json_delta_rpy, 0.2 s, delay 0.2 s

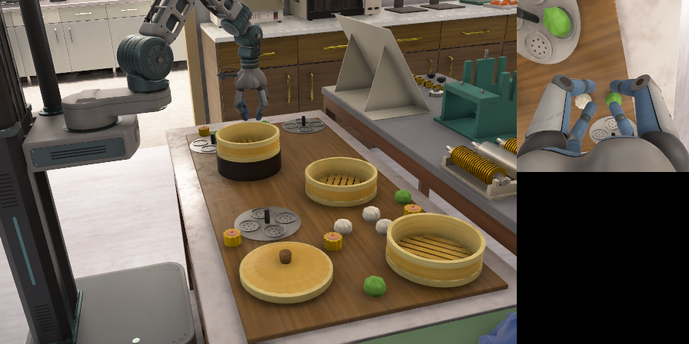R 551 213 786, -1 0 -100, 88 48 -1, 41, tips 0 -30 157, 29 0 157, 0 30 158, -29 0 157. Base. Camera 225 -1367 1306, 19 89 -42, 97 -23 -5

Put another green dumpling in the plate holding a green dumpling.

{"arm": {"position": {"x": 6.9, "y": 2.3, "z": -2.4}}}
